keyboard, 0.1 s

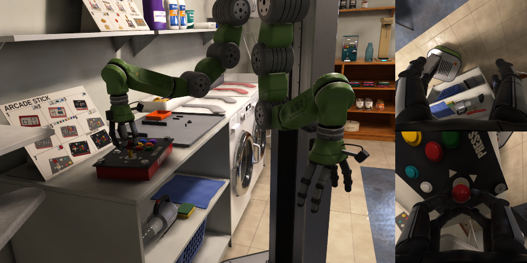R -272 370 1080, 0 100 0, 71 0 -70, 28, tips 18 -21 147, 18 22 147, -18 7 142, -18 -7 142. L 298 402 733, 0 100 0, -79 0 -62, 126, tips 18 74 147, 18 -74 147, -18 -74 147, -18 74 147. Base. Camera 477, -1 29 96, 100 5 0

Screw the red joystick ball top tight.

R> a2 w3 e12 x15
